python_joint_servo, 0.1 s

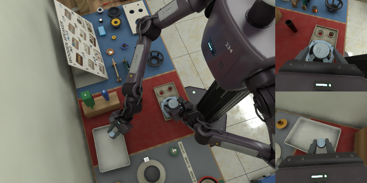R joints 50 12 -82 71 -18 -44 -99, 598 76 73, 62 25 -75, 38 -92 0, 29. L joints -21 37 -28 119 -45 -29 -170, 254 21 57, 13 -66 -74, -98 -19 0, 84. Torso joints 816. Base. Camera 513 323 1149, -9 -36 -93, -96 29 -3
right.servo_j([0.864, 0.216, -1.433, 1.236, -0.319, -0.761, -1.728])
right.gripper.move(0.029)
left.servo_j([-0.371, 0.642, -0.496, 2.073, -0.783, -0.506, -2.969])
left.gripper.move(0.084)
torso.move(0.816)
base.move(0.000, 0.000, 0.000)

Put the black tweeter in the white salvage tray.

right.servo_j([0.861, 0.206, -1.447, 1.211, -0.298, -0.746, -1.735])
right.gripper.move(0.016)
